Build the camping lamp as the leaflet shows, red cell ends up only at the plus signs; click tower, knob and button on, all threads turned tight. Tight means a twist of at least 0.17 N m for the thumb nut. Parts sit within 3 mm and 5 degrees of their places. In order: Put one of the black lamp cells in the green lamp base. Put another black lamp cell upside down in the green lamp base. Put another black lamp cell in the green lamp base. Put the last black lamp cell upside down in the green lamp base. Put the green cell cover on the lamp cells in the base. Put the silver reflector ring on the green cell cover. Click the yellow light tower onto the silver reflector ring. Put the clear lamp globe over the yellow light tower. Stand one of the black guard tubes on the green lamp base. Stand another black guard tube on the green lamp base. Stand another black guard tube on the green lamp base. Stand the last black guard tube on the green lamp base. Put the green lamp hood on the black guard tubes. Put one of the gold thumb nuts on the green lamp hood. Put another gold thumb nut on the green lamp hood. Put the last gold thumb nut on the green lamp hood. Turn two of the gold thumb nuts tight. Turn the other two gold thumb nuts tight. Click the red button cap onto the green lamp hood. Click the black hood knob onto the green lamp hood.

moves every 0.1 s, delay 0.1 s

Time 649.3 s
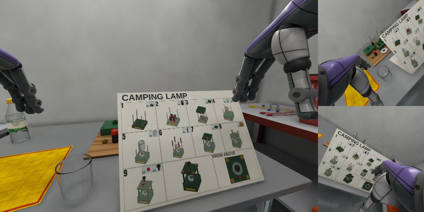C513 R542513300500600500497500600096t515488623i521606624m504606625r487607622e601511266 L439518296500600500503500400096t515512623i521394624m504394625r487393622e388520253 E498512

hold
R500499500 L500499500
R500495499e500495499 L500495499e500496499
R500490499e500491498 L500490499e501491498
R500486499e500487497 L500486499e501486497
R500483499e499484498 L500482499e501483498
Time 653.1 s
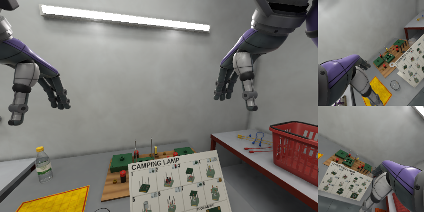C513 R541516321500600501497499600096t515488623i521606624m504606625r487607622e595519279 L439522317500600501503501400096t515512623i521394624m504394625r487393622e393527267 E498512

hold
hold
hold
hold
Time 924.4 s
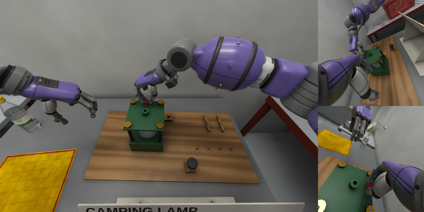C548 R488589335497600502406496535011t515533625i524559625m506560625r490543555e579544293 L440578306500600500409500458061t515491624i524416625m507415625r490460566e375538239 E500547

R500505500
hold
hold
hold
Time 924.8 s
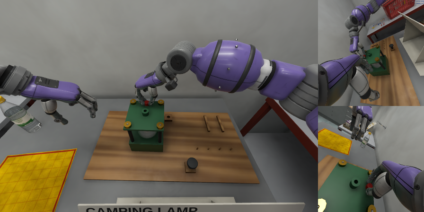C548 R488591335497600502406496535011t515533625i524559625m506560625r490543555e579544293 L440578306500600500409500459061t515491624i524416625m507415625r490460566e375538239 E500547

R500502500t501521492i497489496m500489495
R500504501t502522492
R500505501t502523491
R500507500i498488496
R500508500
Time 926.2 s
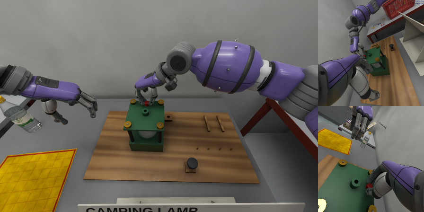C548 R488591335497600501406496535011t515533624i524559625m506559626r490543555e578545293 L440578306500600500409500459061t515491624i524416625m507415625r490460566e375538239 E500547

hold
Rt501516495i499492497m500493497
Rt500505499i500497499m500497499
R501497500t500499500i500501500m500501500
Rt500499500i499501500m500501500
Rt500499500i499502500m500502500
Rt500498500i500502500m500502500
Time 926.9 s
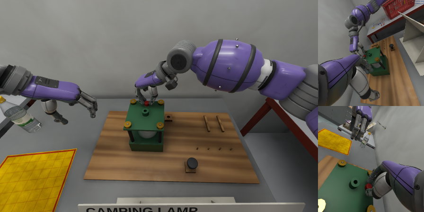C548 R488590335497600502406496535016t515531625i524562626m506561626r490543555e579544293 L440578306500600500409500459061t515491624i524416625m507415625r490460566e375538239 E500547

R500501500t500495500i500506500m500506500r500499502
Rt500490500i500511500m500511500r500499505
Rt500486500i500515500m500515500r500499505
Rt500484500i500516500m501516500r500499505
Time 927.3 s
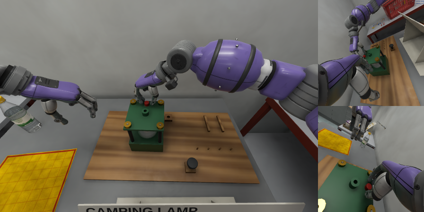C548 R488590335497600502406496535036t515521625i524572626m506572626r490542560e579545293 L440578306500600500409500458061t515491624i524416625m507415625r490460566e375538239 E500547

Rr500499505
Rr500499504
Rm500502499r500499503
Rr500499502
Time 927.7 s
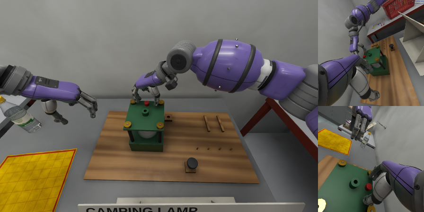C548 R488590335497600502406496535058t515510625i524583626m506583625r490540566e579545293 L440578306500600500409500459061t515491624i524416625m507415625r490460566e375538239 E500547

hold
R500499500
R500496500
R502485498500499500500
R506476494500497500500e506486499
R519480480500493500500e522487491
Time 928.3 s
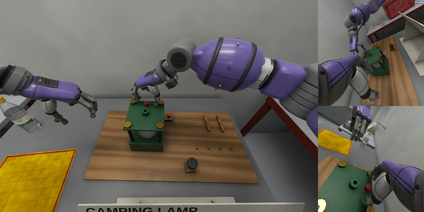C548 R489586335497600502406496534059t515510625i524583626m506583625r490540566e580542293 L440578306500600500409500459061t515491624i524416625m507415625r490460566e375538239 E500547

R532492466500489499500
R541499457499487499500
R542502456499486499500
R541503456499485499500
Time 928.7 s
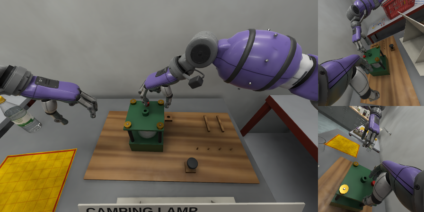C548 R504583318497600502401497517059t515510625i524583626m506583625r490540566e596541283 L440578306500600500409500459061t515491624i524416625m507415625r490460566e375538239 E500547

R541504456499485499500
R541505456499485499500
R540509457499486499500
R535515462499487499500e526500465
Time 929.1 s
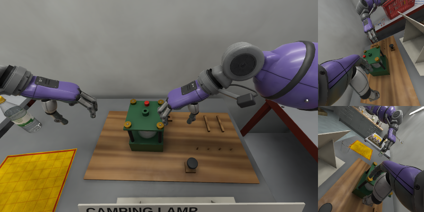C548 R521585300498600501400498496059t515510625i524583626m506583625r490540566e610542268 L440578306500600500409500459061t515491624i524416625m507415625r490460566e375538239 E500547

R530523468499489499500e520501469
R522530476499492499500
R515534484499495499500
R508535492499497499500
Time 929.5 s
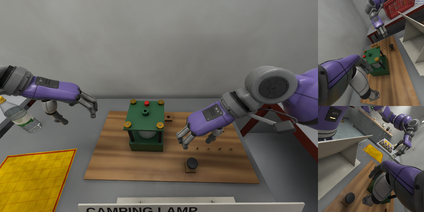C548 R530594290499600501401499485059t515510625i524583626m506583625r490540566e617544258 L440578306500600500409500458061t515491624i524416625m507415625r490460566e375538239 E500547

R503535497
R500534499
R500534500
R500532500
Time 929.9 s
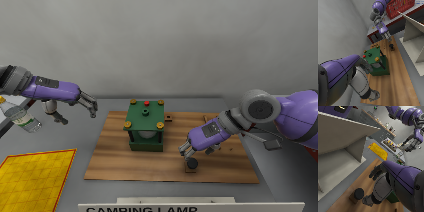C548 R531611289500600500401500483059t515510625i524583626m506583625r490540566e616550257 L440578306500600500409500459061t515491624i524416625m507415625r490460566e375538239 E500547

R500528500e497508502
R500518499
hold
hold
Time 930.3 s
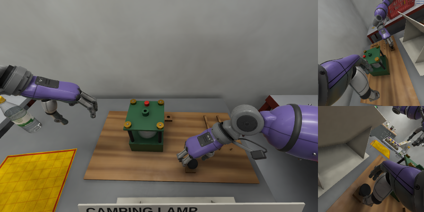C548 R531618289500600500401500483059t515510625i524583626m506583625r490540566e615552258 L440578306500600500409500459061t515491624i524416625m507415625r490460566e375538239 E500547

R500500500
hold
hold
R500507501t500504500i500495500m500495501
R500514501
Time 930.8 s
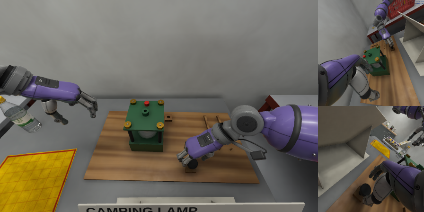C548 R531619289500600500401500483057t515510625i524582626m506582625r490540566e615553258 L440578306500600500409500459061t515491624i524416625m507415625r490460566e375538239 E500547

R501518500i500495500m500495500
R501517500t500503500i500495500m500494500
R500511500t500504500i500494500m500494500
Ri500494500m500494500
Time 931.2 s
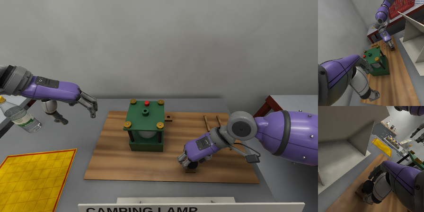C548 R532626289500600500401500483045t515515625i524575626m506575626r490540566e614555258 L440578306500600500409500459061t515491624i524416625m507415625r490460566e375538239 E500547

Rt500505500i500494500m500494500
Rt500505500i500494500m500494500
Rt500506500i500494500m500494500
Rt500502499i500498499m500499499
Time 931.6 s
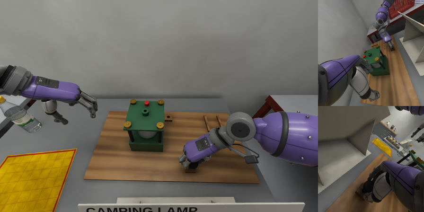C548 R531626289500600500401500483035t515519625i524568626m506568626r490540566e614555258 L440578306500600500409500459061t515491624i524416625m507415625r490460566e375538239 E500547

Rt501509498i499496499m500497498r500500499
Rt501516497i499494498m500494497r500500497
Rt502519496i499491498m500491497
Rt501518496r500500497
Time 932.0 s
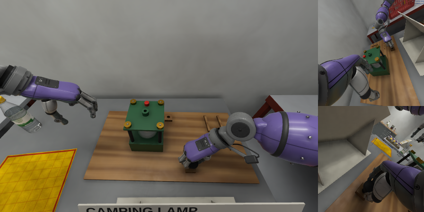C548 R532626289500600500401500483033t515521624i524568625m506568625r490540564e614555258 L440578306500600500409500459061t515491624i524416625m507415625r490460566e375538239 E500547

R500498500t501518496i499490497m499491497r500500497
R500495500r500500497
R500485500r500500497
R500474500
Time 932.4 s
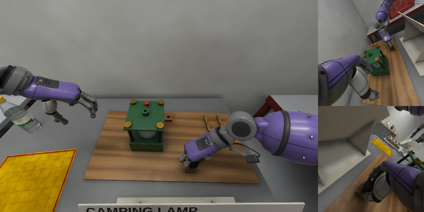C548 R532623289500600500401500483032t515521624i524568625m506568625r490540560e614554258 L440578306500600500409500459061t515491624i524416625m507415625r490460566e375538239 E500547

R500462500t502518496i498491498r500501497
R500454500
R499450501500501500500e504479501
R496450503500502500500i499490498r500501499
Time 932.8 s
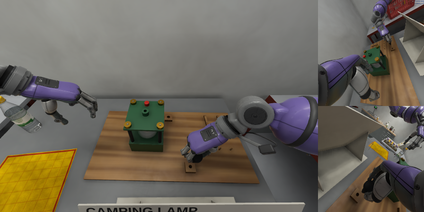C548 R531605289500600500401500484032t515521624i523568625m506568625r490541557e616547257 L440578306500600500409500459061t515491624i524416625m507415625r490460566e375538239 E500547

R489450508500506500500
R482453514499510500500
R474458520499514500500r500501499
R468464526500518500500
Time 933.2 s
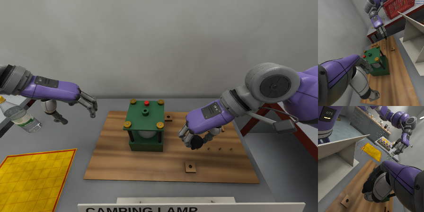C548 R525585294500600500400500497032t515521624i524568626m506568625r490542556e613541264 L440577306500600500409500459061t515491624i524416625m507415625r490460566e375538239 E500547

R462471530500522500500e475486535
R458476532500524500500e470485537
R457479533500524500500e467485536
R456480534501525501500
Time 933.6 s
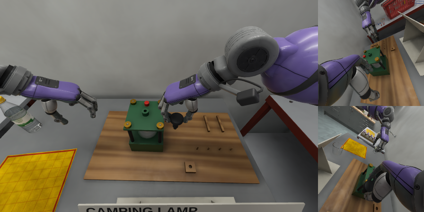C548 R506573309500600499406501534032t515521624i524568626m506568625r490543556e601536279 L440578306500600500409500459061t515491624i524416625m507415625r490460566e375538239 E500547

R456480534501525501500
R459483532501524500500
R465494527501521500500
R474507520501515500500
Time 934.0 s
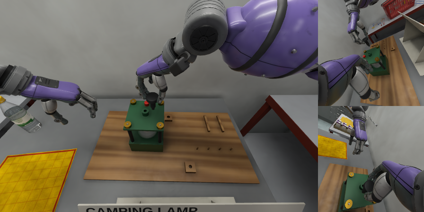C548 R490568321500600500421500561032t515521624i524568626m506568625r490543556e584530291 L440578306500600500409500459061t515491624i524416625m507415625r490460566e375538239 E500547

R486517511501508500500
R496521504500503500500
R500516500
hold
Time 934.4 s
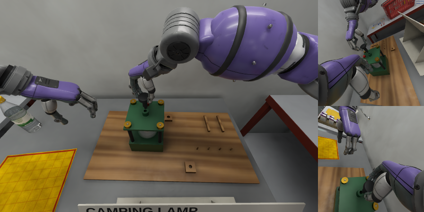C548 R488575323500600499424501565032t515521624i524568626m506568625r490543556e580533293 L440578306500600500409500459061t515491624i524416625m507415625r490460566e375538239 E500547

R500501500
hold
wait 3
R500502501499500501500e502498499
R499503501498500502500
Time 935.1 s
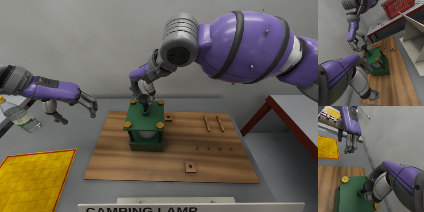C548 R488575323500600500424500565032t515521624i524568626m506568625r490543556e580533293 L440578306500600500409500458061t515491624i524416625m507415625r490460566e375538239 E500547

R499502501498500501500
hold
hold
hold
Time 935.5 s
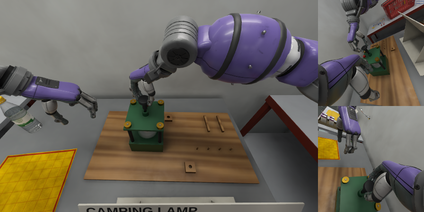C548 R487576324499600497424501565032t515521624i524568626m506568625r490543556e580534293 L440578306500600500409500459061t515491624i524416625m507415625r490460566e375538239 E500547

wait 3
R500502500
R500503500
R500505500
R500505500t501518496m501492498
R500507500
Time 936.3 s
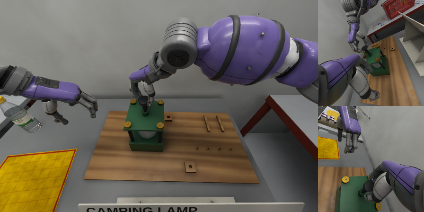C548 R487577324499600497424501565032t515521624i524568626m506568625r490543556e580535293 L440578306500600500409500459061t515491624i524416625m507415625r490460566e375538239 E500547

R500507500
R500505500
hold
hold
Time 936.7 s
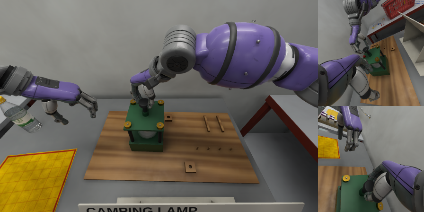C548 R487580324499600497424501565032t514521624i524568626m507568626r490543556e580536293 L440578306500600500409500459061t515491624i524416625m507415625r490460566e375538239 E500547

hold
R500503500t502522494i498487496m499489496
R500506500t502523494
R500508500t502524494
R501510500
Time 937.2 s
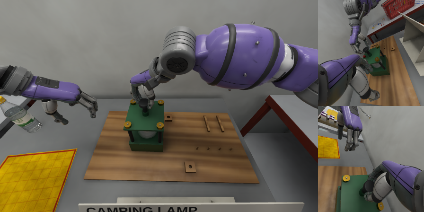C548 R487580324498600498424500565032t514521624i524567625m506567625r490543556e580537293 L440578306500600500409500459061t515491624i524416625m507415625r490460566e375538239 E500547

R501513500
R501515500499500499500
hold
R501514500
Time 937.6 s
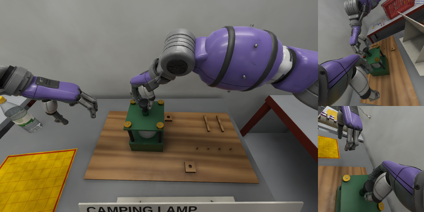C548 R487581324498600498424500565032t514520624i524566625m506567624r490543556e580537294 L440578306500600500409500459061t515491624i524416625m507415625r490460566e375538239 E500547

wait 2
R501508500t503524494i499490497
R501502500
R501499500
R501497500t502522495
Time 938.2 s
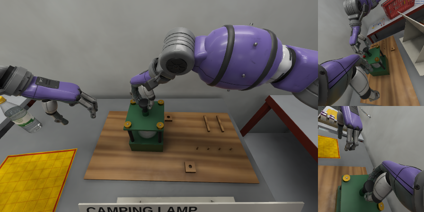C548 R487580324499600497424501565032t514520624i524567625m506567625r490543556e580537293 L440578306500600500409500459061t515491624i524416625m507415625r490460566e375538239 E500547

hold
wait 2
Rt501511498i499495499m500495498
Rt500499500i500499500m500499500
R500497500i500501500m500501500
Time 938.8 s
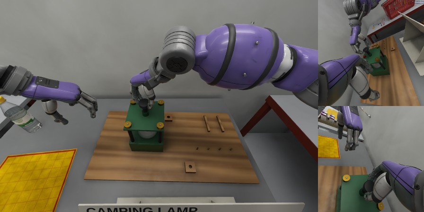C548 R487580324499600497424501565034t515520624i524568625m507568625r490543556e580537293 L440578306500600500409500459061t515491624i524416625m507415625r490460566e375538239 E500547

Rt500499500i500501500m500501500
Rt500498500i500502500m500502500
Rt500497500i500503500m500503500
Rt500493500i500509500m500510500r500499504
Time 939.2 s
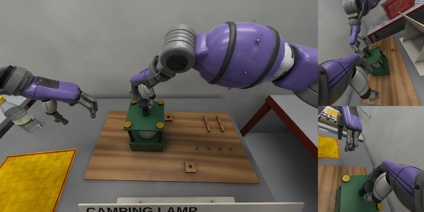C548 R487579324499600497424501565038t514517624i525570625m507571626r490543556e580536293 L440578306500600500409500458061t515491624i524416625m507415625r490460566e375538239 E500547

Rt500490500i499514500m500514500r500497506
Rt501493500r500497507
Rt501497500r500499506
hold
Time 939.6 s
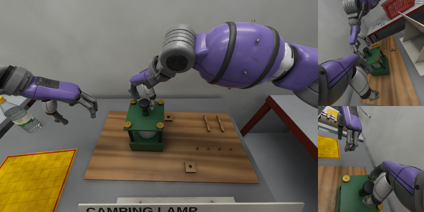C548 R487579324499600497424501565060t515509624i524584625m507584626r490540563e580536293 L440578306500600500409500459061t515491624i524416625m507415625r490460566e375538239 E500547

hold
Rr500500501
R500499500r500500501
R501493500
R502482500
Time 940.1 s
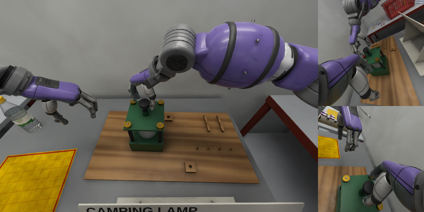C548 R487578324499600497424501565060t515509624i524584625m507584625r490540566e580536293 L440578306500600500409500459061t515491624i524416625m507415625r490460566e375538239 E500547

R513480500500498500500
R531486501501495500500e528493486
R546497502501493500500e540499478
R552504503500492500500e543504473
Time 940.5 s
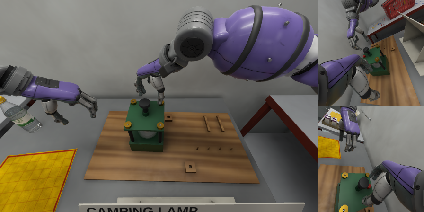C548 R498573324499600498420500560060t515509625i524584625m507584625r490540566e589533288 L440578306500600500409500459061t515491624i524416625m507415625r490460566e375538239 E500547

R554507503500491500500
R554508502501491500500
R552508502501492500500
R549508502500493499500
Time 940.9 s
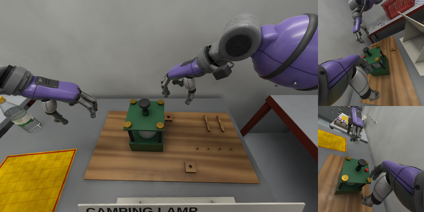C548 R520576325499600500413499550060t515509625i524584625m507584625r490540566e605536275 L440578306500600500409500459061t515491624i524416625m507415625r490460566e375538239 E500547

R542506502500493499500
R533505502500494500500
R520503501
R509502500500499499500
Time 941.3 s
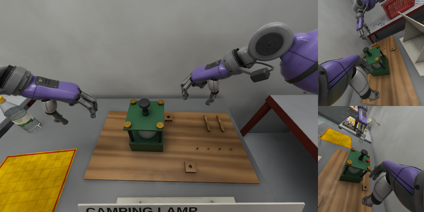C548 R534578325499600500410499543060t515509625i524584625m507584625r490540566e611538267 L440578306500600500409500458061t515491624i524416625m507415625r490460566e375538239 E500547

R502501500
hold
R500500501500500500500
hold
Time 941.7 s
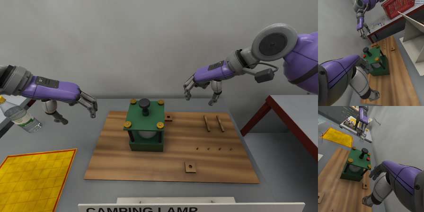C548 R535578326500600500410500543060t515509625i524584625m507584625r490540566e611538267 L440578306500600500409500459061t515491624i524416625m507415625r490460566e375538239 E500547

hold
hold
hold
hold
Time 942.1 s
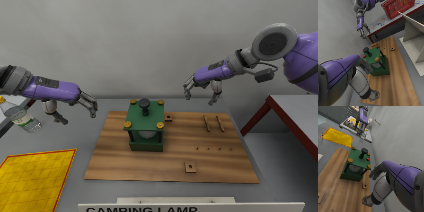C548 R535578326500600500410500543060t515509625i524584625m507584625r490540566e611538267 L440578306500600500409500459061t515491624i524416625m507415625r490460566e375538239 E500547

hold
